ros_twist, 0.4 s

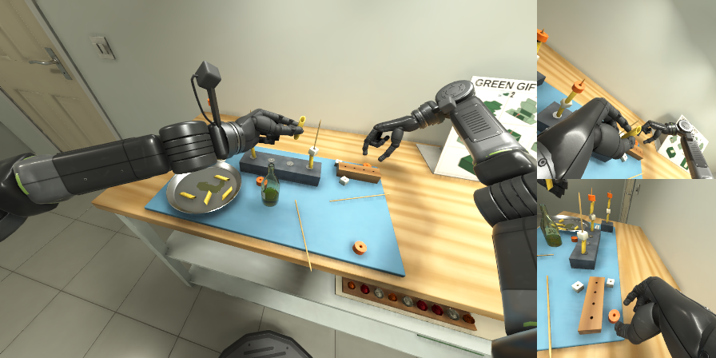R 583 -425 64, -25 28 -93, 74 67 0, 20, tips 15 23 125, 16 71 126, 7 44 74, -10 41 66, -22 39 60. L 509 -125 215, -4 -98 -17, -100 2 9, 1, tips 15 -35 124, 16 -58 126, 7 -44 72, -10 -40 64, -22 -39 59. Base. Head -8 35. Camera 164 -14 407, 70 -11 -70, -14 -99 2

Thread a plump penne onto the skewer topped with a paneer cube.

right_twist: {linear: {x: 0.000, y: 0.000, z: 0.000}, angular: {x: 0.00, y: 0.00, z: 0.00}}
right_gripper: {position: 0.020}
right_thumb: {thumb_x: 0.000, thumb_y: 0.000, thumb_z: 0.000}
right_index: {index_x: 0.000, index_y: 0.000, index_z: 0.000}
right_middle: {middle_x: 0.000, middle_y: 0.000, middle_z: 0.000}
right_ring: {ring_x: 0.000, ring_y: 0.000, ring_z: 0.000}
right_little: {little_x: 0.000, little_y: 0.000, little_z: 0.000}
left_twist: {linear: {x: 0.087, y: -0.118, z: 0.072}, angular: {x: -0.38, y: -0.03, z: -0.61}}
left_gripper: {position: 0.000}
left_thumb: {thumb_x: 0.000, thumb_y: 0.000, thumb_z: 0.000}
left_index: {index_x: 0.000, index_y: 0.000, index_z: 0.000}
left_middle: {middle_x: 0.000, middle_y: 0.000, middle_z: 0.000}
left_ring: {ring_x: 0.000, ring_y: 0.000, ring_z: 0.000}
left_little: {little_x: 0.000, little_y: 0.000, little_z: 0.000}
cmd_vel: {linear: {x: 0.000, y: 0.000}, angular: {z: 0.000}}
head: {pan: 0.00, tilt: 0.00}
